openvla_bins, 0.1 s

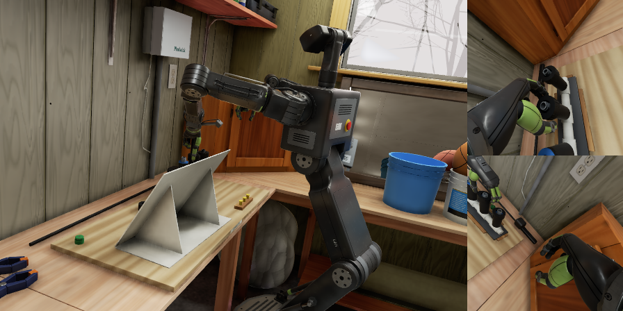R 60 -192 1878, -12 96 24, -99 -14 5, 35, tips 15 22 124, 24 72 126, 6 72 126, -10 40 66, -22 39 60. L -175 2 1625, -14 96 23, 8 24 -97, 57, tips 15 -10 125, 24 -82 126, 6 -83 126, -10 -40 66, -21 -39 60. Base. Camera 584, 12 -96 -24

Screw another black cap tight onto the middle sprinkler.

128 128 128 128 128 128 91 128 128 128 128 128 128 128 128 128 128 128 128 128 128 128 128 128 128 130 112 124 151 128 128 128 128 128 128 128 128 128 128 128 128 128 128 128 128 128 128
